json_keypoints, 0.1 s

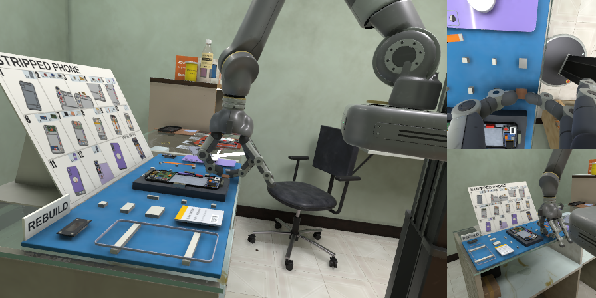R 425 79 20, 0 1 -100, -97 -26 0, 14, tips 0 -20 158, 30 116 165, 0 17 160, -30 117 163. Base. Camera 192 749 240, 34 -92 -21, -93 -37 10
{"arm": {"points": [425.0, 78.5, 139.6, 441.5, 83.6, 19.7, 409.1, 74.9, 19.5], "thumb": [0.0, -19.7, 158.0], "index": [30.3, 115.5, 164.8], "middle": [0.0, 17.1, 160.1], "ring": [-30.3, 117.0, 163.2]}, "base": [0.0, 0.0, 0.000]}

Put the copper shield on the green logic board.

{"arm": {"points": [426.3, 79.2, 141.5, 441.4, 83.8, 21.6, 412.0, 76.0, 21.4], "thumb": [0.0, -18.8, 157.4], "index": [30.3, 119.8, 160.5], "middle": [0.0, 14.8, 158.8], "ring": [-30.3, 116.0, 164.4]}}
